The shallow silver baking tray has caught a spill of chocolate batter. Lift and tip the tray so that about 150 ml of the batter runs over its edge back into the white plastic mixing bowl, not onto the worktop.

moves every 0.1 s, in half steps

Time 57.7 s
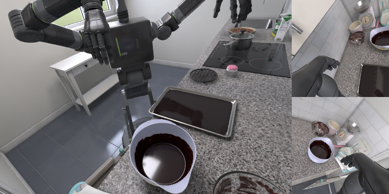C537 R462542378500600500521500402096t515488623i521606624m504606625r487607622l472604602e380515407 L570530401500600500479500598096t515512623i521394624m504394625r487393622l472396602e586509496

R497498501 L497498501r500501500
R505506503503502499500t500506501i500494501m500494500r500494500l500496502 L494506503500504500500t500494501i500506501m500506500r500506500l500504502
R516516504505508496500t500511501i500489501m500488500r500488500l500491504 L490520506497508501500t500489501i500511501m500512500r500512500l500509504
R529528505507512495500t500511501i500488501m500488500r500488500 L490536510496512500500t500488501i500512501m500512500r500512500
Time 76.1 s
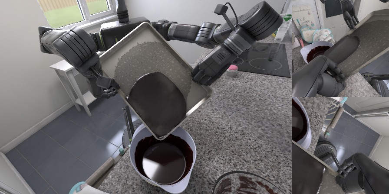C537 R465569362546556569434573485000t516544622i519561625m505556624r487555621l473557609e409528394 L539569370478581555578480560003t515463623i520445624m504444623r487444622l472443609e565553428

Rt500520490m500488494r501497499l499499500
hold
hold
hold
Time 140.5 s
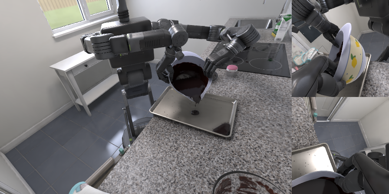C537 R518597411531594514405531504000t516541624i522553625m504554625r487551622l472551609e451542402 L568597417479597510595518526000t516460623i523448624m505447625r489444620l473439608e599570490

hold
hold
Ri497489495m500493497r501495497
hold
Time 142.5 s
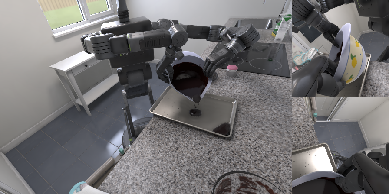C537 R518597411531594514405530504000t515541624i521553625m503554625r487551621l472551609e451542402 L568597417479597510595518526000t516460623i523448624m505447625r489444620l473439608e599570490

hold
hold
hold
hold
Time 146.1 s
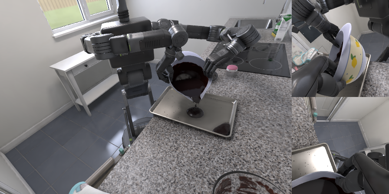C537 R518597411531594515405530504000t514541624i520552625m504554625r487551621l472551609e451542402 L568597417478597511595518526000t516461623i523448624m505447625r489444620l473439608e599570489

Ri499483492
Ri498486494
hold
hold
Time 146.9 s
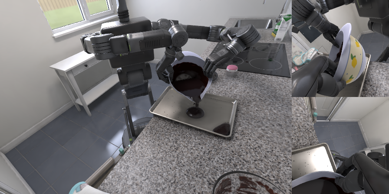C537 R518597411531594515405530504000t515541624i523552625m504554625r487551621l472551609e451542402 L568597417478597511595518526000t516461623i523448624m505447625r489444620l473439608e599570489

hold
hold
L496494503
hold
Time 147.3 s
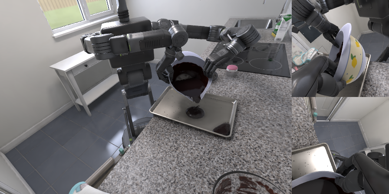C537 R518597411531594515405530504000t515541624i523552625m504554625r487551621l472551609e451542402 L568597417478597511595518526000t516461623i523448624m505447625r489444620l473439608e599570489

hold
L496496503
hold
hold
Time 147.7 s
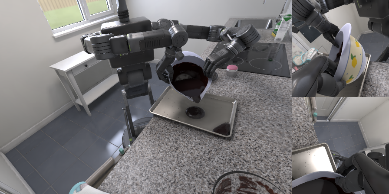C537 R518597411531594515405530504000t515541624i523552625m504554625r487551621l472551609e451542402 L568597417478597511595518526000t516461623i523448624m505447625r489444620l473439608e599570489

Rt502527487i496485493
hold
R496496503497500498500i498483492 L496494503497498498500
R495494504490500497500i502480490 L495494504490498497500
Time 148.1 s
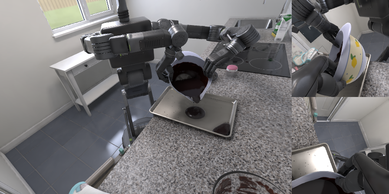C537 R518597411531594515405531503000t514541624i519553625m504554625r487551621l472551609e451542402 L568597417479597510595518526000t516461623i523448624m505447625r489444620l473439608e599570490

R495494504483502498500i501481491m501493496 L495494504481500497500
R496494507477502496500i496486493 L496494507477500496500
R498496508475500495500i497484493 L496494507476500498500
R496496507477500496500i499483492 L496496507479500497500
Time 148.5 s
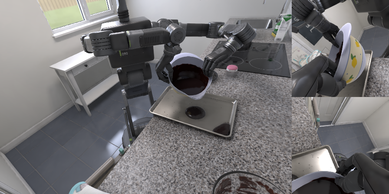C537 R518597411533594500406533499000t516541624i524552625m504554625r487551621l472551609e451539402 L568597417481598496595520523000t516461623i523448624m505447625r489444620l473439608e600567496

R497496505483500498500i497484493 L495496504483500498500
hold
Ri500482491r501497499
hold
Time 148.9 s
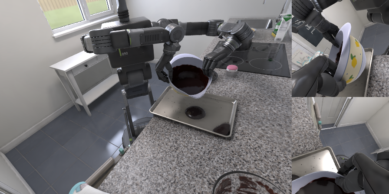C537 R518597411533594495406533497000t514541624i519553625m504554625r487551621l472551609e451538403 L568597418482598490596520522000t516461623i523448624m505447625r489444620l473439608e600564500

hold
hold
R496494503
hold
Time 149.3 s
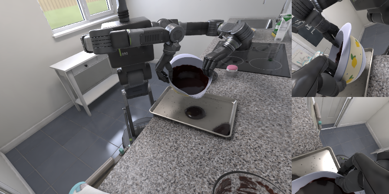C537 R518597411533594495406533497000t514541624i519553625m504554625r487551621l472551609e451537403 L568597417482598490596520522000t517461623i523448624m505447625r489444620l473439608e600564500

hold
hold
hold
hold
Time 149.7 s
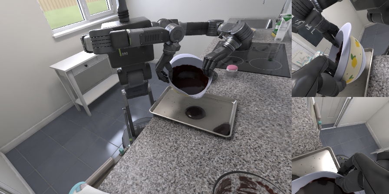C537 R518597411533594495406533497000t514541624i519553625m504554625r487551621l472551609e451537403 L568597417482598490596520522000t517461623i523448624m505447625r489444620l473439608e600564499

hold
hold
hold
hold
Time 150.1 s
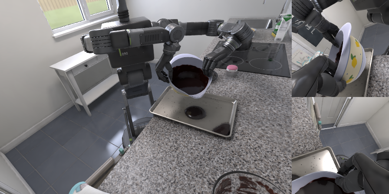C537 R518597411533594495406533497000t514541624i519553625m504554625r487551621l472551609e451537403 L568597417482598490596520522000t517461623i523448624m505447625r489444620l473439608e600564499

R491494488497500498500 L491494488496498500500
R481494471494500499500 L482492474493498501500
R474492456492500498500 L474490460491496500500
R471490450490498497500 L471490454491496500500e498520467
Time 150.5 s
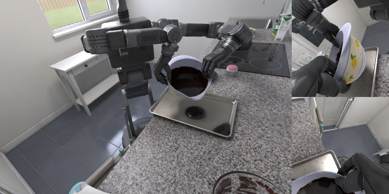C537 R515597405534594492406534495000t514541624i519552625m504554625r487551621l472551609e448537401 L565596412482597486595521522000t517461623i523448624m505447625r489444620l473439608e600567496

R469490444488498498500 L467490448489496499500t503470485m499511494e496520461
R467490440488498498500 L465490444488496498500
R464490437488498498500i500481491m500493497 L461490442488496498500
R462490433486498497500 L460490439486496497500
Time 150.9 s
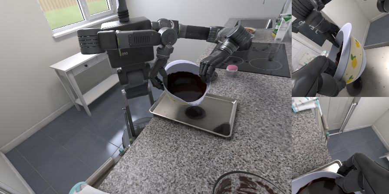C537 R510596395535593486406534491000t514541624i520552625m504554625r487551621l472551609e441535398 L560596402483596479595521522000t516461624i523448624m502447625r488444620l473439608e599571488

R458490427486498497500 L459490434485496498500
R457492421484498496500i498485493e455508482 L456490430483496498500
R456492418483496498500e454508484 L454492426483496498500
R454494418483496498500t503528487i496487494m500494497e455502486 L453492424484496496500
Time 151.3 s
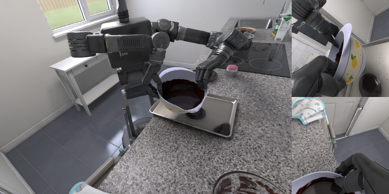C537 R501595377537590477407534485000t516540624i526551625m504553625r487551621l472551609e432535395 L551595387486594469595522522000t516461624i523448624m502447625r488445620l473439608e596577477

R454492418483496498500i495490496 L452492421483494498500
R453492415484496496500i495488495 L452492421483494498500
R453494415484496496500i498483492 L452494421485494498500m502509496r500501500
R453494412484496496500 L453494419486496497500e468508434
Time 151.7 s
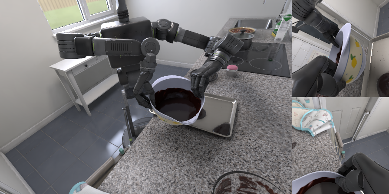C537 R493595361539587469408534479000t514541624i517553625m503554625r487551621l472551609e423535393 L543594371488591459595523523000t516461623i523448624m503447625r488444621l473439608e591580464

R454496413486498497500i500480490m501494497e462516490 L455496420486496497500
R456498414487498495500i503478489e465524490 L454498422486496497500
R460500416489498496500e470520492 L458500424486494497500
R462500420489496496500i500482491 L459500425488496498500
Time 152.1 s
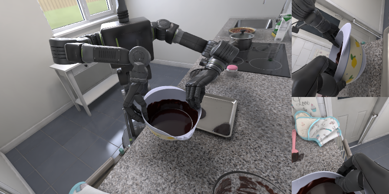C537 R486595343542583464409534475000t514541624i520552625m503554625r487551621l472551609e416538392 L535595355491587452595522523000t516461623i523448624m503447625r488443621l473439608e584582452

R465500423490496497500 L462502429489496499500
R465504426490498497500 L464504432492496498500
R468506430492498498500i500481491 L467506436494496499500
R472506434 L469506440
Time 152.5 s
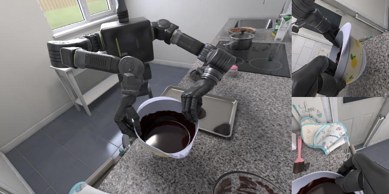C537 R480597329543581460410534471000t515541624i521552625m503554625r487551621l472551609e413540391 L529597341493585448594523524000t516460623i523448624m503447625r488443621l473439608e576582442

R477508439498498499500 L475508445497498498500
R482508446499498497500i497485493 L480510450498496499500
R487512454 L485510457
R489512462498498499500 L488512464
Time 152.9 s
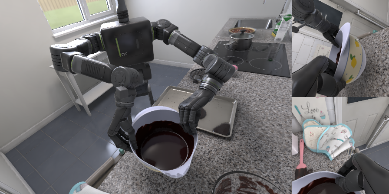C537 R477600318544581461411534470000t514541624i517553625m503554625r487551621l472551609e414544390 L526600331494585447594523525000t516460623i523448624m503447625r488443621l473439608e568581434

R494514474i501479490 L490512476
R494514485 L493516487
R496518495 L496520495
R497520498i499483492 L495522497
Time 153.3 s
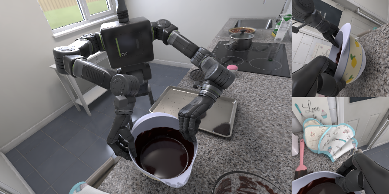C537 R476603315544581461411534469000t514541624i521552625m503554625r487551621l472551609e416547390 L525603328494585447594523525000t516460623i523448624m503447625r488444621l473439608e564582432

R497524498 L497522498
R497524498 L497522498
R497520501i501480490r501497499 L498520499
R499514502 L497516501
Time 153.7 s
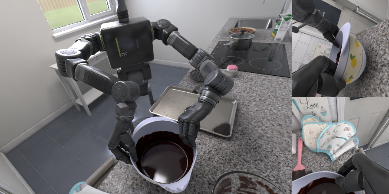C537 R476608314544581461411534469000t514541624i518553625m503554625r487551621l472551609e416550390 L525608327494585447594523525000t516460623i523448624m503447625r488443621l473439608e562584432

R498508503 L496508503
R498504503i500482491 L498504503
hold
L498496503
